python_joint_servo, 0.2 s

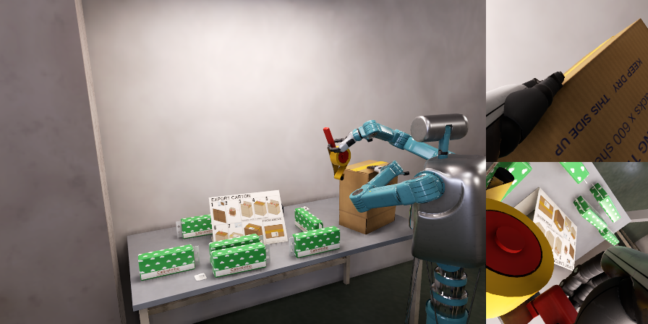R joints 117 8 -76 90 53 -78 -58, 588 37 1307, 98 -19 -6, 10 75 -66, 19, tips 13 28 124, 25 65 126, 6 59 125. L joints 73 -6 -74 106 12 -80 65, 436 -205 1071, 34 -35 -87, -74 47 -48, 29, tips 55 -104 74, 27 -143 97, 5 -153 102. Torso joints 305. Base. Camera -341 1588 1607, 71 -67 -21, -69 -72 -5
right.servo_j([2.046, 0.146, -1.328, 1.566, 0.922, -1.363, -1.008])
right.gripper.move(0.019)
right.move_thumb(0.013, 0.028, 0.124)
right.move_index(0.025, 0.065, 0.126)
right.move_middle(0.006, 0.059, 0.125)
left.servo_j([1.266, -0.099, -1.284, 1.855, 0.212, -1.390, 1.127])
left.gripper.move(0.029)
left.move_thumb(0.055, -0.104, 0.074)
left.move_index(0.027, -0.143, 0.097)
left.move_middle(0.005, -0.153, 0.102)
torso.move(0.305)
base.move(0.000, 0.000, 0.000)

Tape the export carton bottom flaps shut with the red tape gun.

right.servo_j([2.038, 0.214, -1.253, 1.610, 0.905, -1.322, -0.941])
right.gripper.move(0.005)
right.move_thumb(0.010, 0.043, 0.120)
right.move_index(0.023, 0.051, 0.122)
right.move_middle(0.006, 0.054, 0.123)
left.servo_j([1.266, -0.107, -1.280, 1.832, 0.254, -1.401, 1.115])
left.gripper.move(0.014)
left.move_thumb(0.056, -0.104, 0.074)
left.move_index(0.027, -0.144, 0.094)
left.move_middle(0.004, -0.138, 0.115)
